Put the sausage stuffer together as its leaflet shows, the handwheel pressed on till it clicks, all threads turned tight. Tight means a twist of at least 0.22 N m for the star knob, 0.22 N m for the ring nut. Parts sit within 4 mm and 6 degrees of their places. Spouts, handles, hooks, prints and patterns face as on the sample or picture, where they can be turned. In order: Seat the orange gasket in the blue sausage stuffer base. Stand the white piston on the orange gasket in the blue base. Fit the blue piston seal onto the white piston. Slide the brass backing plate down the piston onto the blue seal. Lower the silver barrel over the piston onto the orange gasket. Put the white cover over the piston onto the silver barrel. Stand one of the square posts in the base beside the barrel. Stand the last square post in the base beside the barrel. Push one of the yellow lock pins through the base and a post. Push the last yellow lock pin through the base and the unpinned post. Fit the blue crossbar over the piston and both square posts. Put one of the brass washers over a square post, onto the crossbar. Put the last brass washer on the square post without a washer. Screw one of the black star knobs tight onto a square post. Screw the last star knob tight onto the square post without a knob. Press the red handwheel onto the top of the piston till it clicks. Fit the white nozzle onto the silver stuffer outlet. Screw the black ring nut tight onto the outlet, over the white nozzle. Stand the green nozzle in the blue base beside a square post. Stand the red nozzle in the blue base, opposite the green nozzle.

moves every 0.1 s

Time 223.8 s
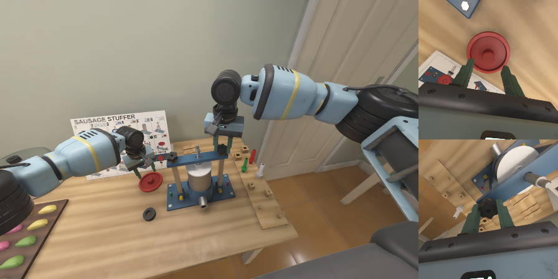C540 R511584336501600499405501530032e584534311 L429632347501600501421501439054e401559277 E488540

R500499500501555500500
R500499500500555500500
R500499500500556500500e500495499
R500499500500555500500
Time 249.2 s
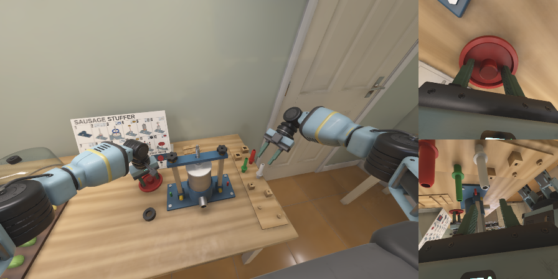C540 R559615351445571456562500422044e606557302 L429647347501600501421501439054e406568277 E488540

R502509501499501501500
hold
hold
L500500500500500500460
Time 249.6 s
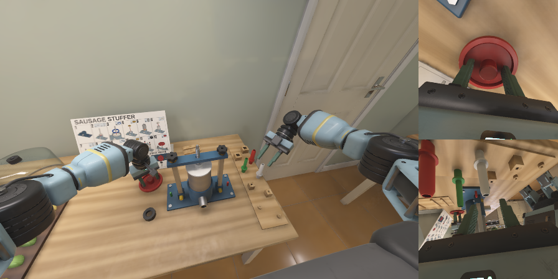C540 R559617351444570456562500421044e605558303 L429647347501600501421501439054e406568277 E488540

L500500500500500500460
L500500500500500500460
L500500500500500500468
hold
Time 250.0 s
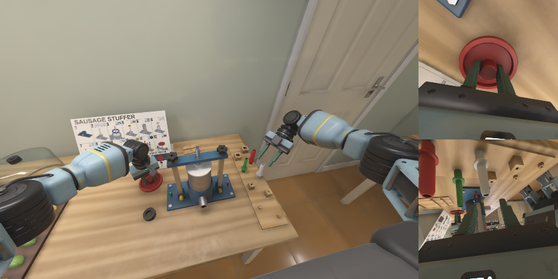C540 R559617351444570456562500421044e605558303 L429647347501600501421501439031e406568277 E488540

hold
L500493500
L500485500
L501472500
L503462499
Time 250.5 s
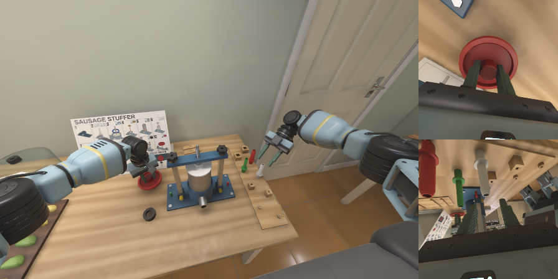C540 R559617351444570456562500421044e605558302 L430641347501600501421501439031e404564277 E488540

L507452499e489473501
L511447497499499500500e492470502
L513444496e494471501
L513443497e497472501
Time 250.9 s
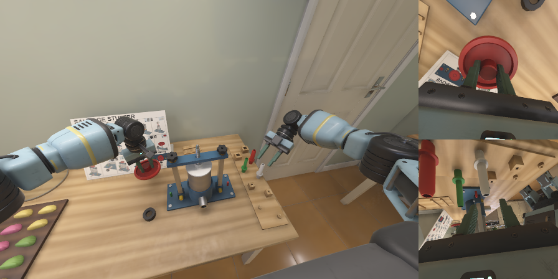C540 R559617351444570456562500421044e605558302 L434618346501600500421501439031e399552277 E488540

L513444497500499500500e499472501
L513444497e501472501
L513444496e504473502
L514443497e507472502
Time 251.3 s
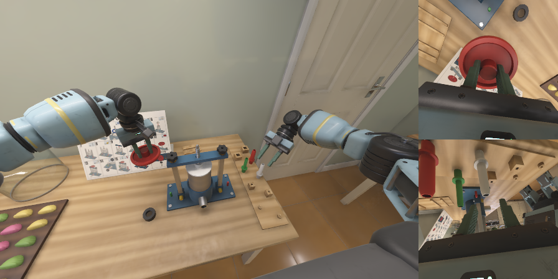C540 R559617351444570456562499421044e605558302 L439594344500600501422501438031e400540277 E488540

L514443497500499500500e509471501
L514445497e512472502
L516447496e514474502
L520453495499499500500e517476502
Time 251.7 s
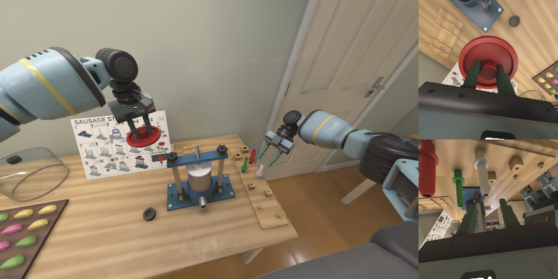C540 R559617351444570456562499421044e605558303 L446570343500600501422501437031e405528278 E488540

L528464493
L537476491500499500500
L547488489
L553497487500498500500
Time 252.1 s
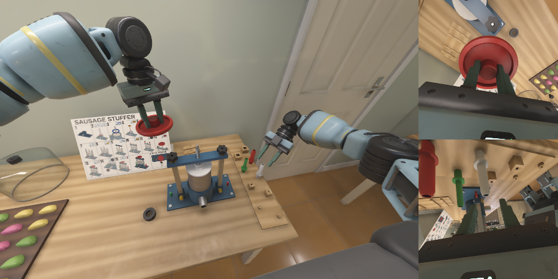C540 R559617351444570456562499421044e604558303 L461559339500600500423500436031e414522281 E488540

L555506486e528498508
L553512487500499500500e528500507
L548516488500499500500e527505507
L542518489500499499500e523507506
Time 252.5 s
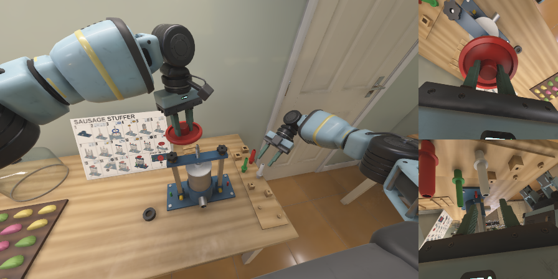C540 R559617351444570456561500421044e605558302 L484563333500600500425500434031e426522284 E488540

L526518493
L510515498
R500500500 L501508500
hold
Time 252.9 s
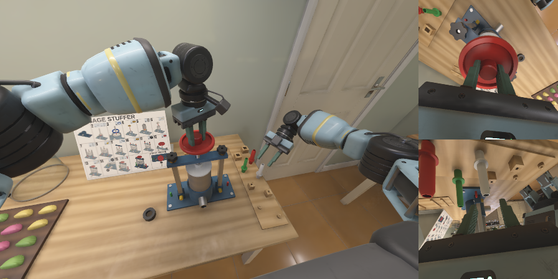C540 R559617351444570456562500421044e605558302 L491570331500600500425500434031e430526285 E488540

hold
hold
L500500500
L500502500501499500500
L500504499
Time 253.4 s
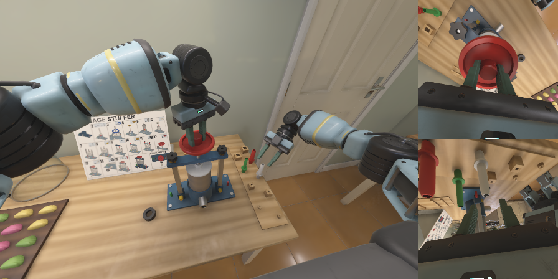C540 R559617351444570456562500421044e605558303 L491570331501600500425501434031e429526285 E488540

L500505499
L500505500
L500505500
L500505500
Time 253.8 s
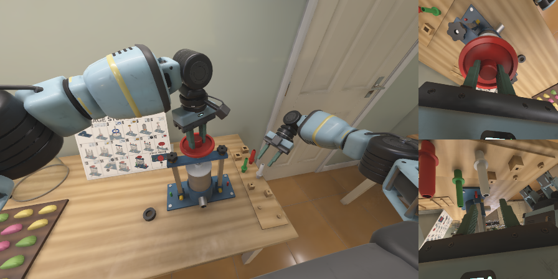C540 R559617351444570456562500421044e605558303 L491572331501600501425501433031e429527285 E488540

L500505500
L500504500
L500504500
L500505500
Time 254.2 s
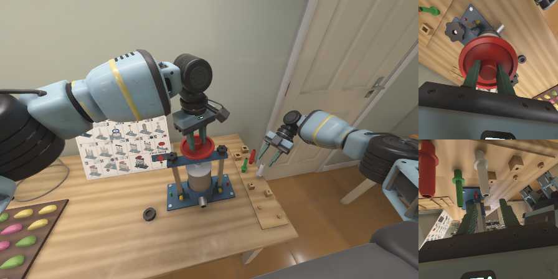C540 R559617351444570456562500421044e605558303 L491574331501600501426501433031e428528286 E488540

L500505500
L500506500
hold
L500500500
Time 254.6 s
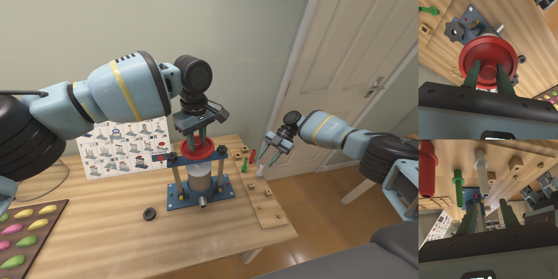C540 R559618351444570456562500421044e604558303 L491575331500600500426501433031e429529286 E488540

hold
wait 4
L500502500
L500504500
L500506500
